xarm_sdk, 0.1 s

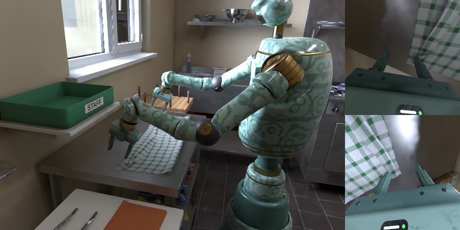R 638 -275 927, 35 1 -94, 94 0 35, 67. L 622 300 929, 35 -1 -94, -94 0 -35, 66. Base. Camera 204 1117 1413, 22 -91 -34, -97 -24 3
right.set_servo_cartesian([637.9, -275.1, 927.5, 159.6, -0.4, 90.1])
right.set_gripper_position(520)
left.set_servo_cartesian([622.3, 299.7, 928.8, -159.7, -0.3, -90.3])
left.set_gripper_position(510)
base.move(0.0, 0.0, 0.0)

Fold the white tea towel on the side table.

right.set_servo_cartesian([615.0, -276.9, 928.2, 159.7, -0.5, 90.1])
left.set_servo_cartesian([596.6, 295.4, 928.8, -159.8, -0.4, -90.4])
